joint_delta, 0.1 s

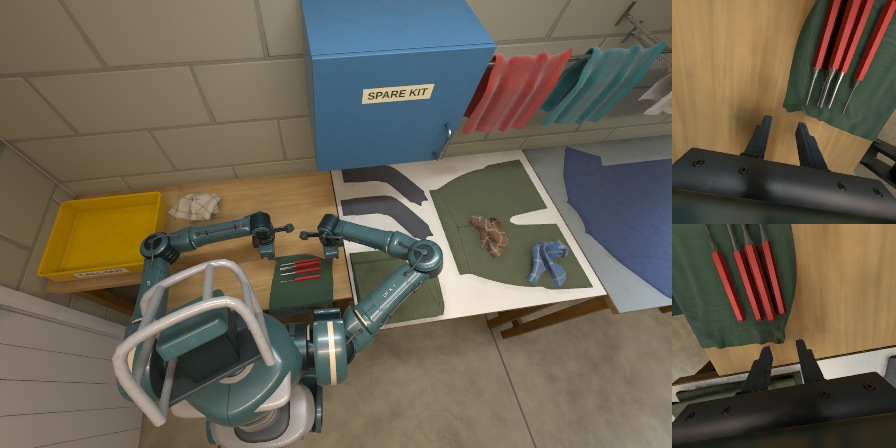R joints 119 55 -125 121 -81 73 144, 387 -238 65, 0 0 -100, 100 8 0, 34. L joints 85 11 -85 95 85 -95 -4, 410 -25 64, 0 1 -100, -100 -5 0, 34. Torso joints 322. Base. Camera -56 -201 1080, 49 -6 -87, -9 -100 2

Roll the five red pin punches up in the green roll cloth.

R486475511488507486512496 L496505503503498508498497 B500500500
